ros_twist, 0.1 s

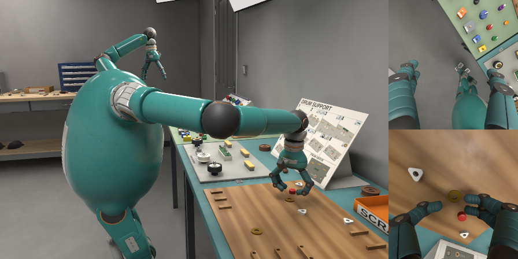R 464 -439 29, 0 2 -100, -46 89 2, 36, tips 0 -27 130, 12 26 130, -12 26 130. L 249 542 348, 5 2 -100, 65 -76 2, 126, tips 0 75 145, 12 -74 147, -12 -74 147. Base. Camera -123 -1192 469, 32 92 -24, 94 -34 -2

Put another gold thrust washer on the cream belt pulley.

right_twist: {linear: {x: 0.001, y: -0.001, z: -0.112}, angular: {x: 0.00, y: 0.00, z: 0.00}}
right_gripper: {position: 0.037}
right_thumb: {thumb_x: 0.000, thumb_y: 0.000, thumb_z: 0.000}
right_index: {index_x: 0.000, index_y: 0.000, index_z: 0.000}
right_middle: {middle_x: 0.000, middle_y: 0.000, middle_z: 0.000}
left_twist: {linear: {x: 0.000, y: 0.000, z: 0.000}, angular: {x: 0.00, y: 0.00, z: 0.00}}
left_gripper: {position: 0.126}
left_thumb: {thumb_x: 0.000, thumb_y: 0.000, thumb_z: 0.000}
left_index: {index_x: 0.000, index_y: 0.000, index_z: 0.000}
left_middle: {middle_x: 0.000, middle_y: 0.000, middle_z: 0.000}
cmd_vel: {linear: {x: 0.000, y: 0.000}, angular: {z: 0.00}}
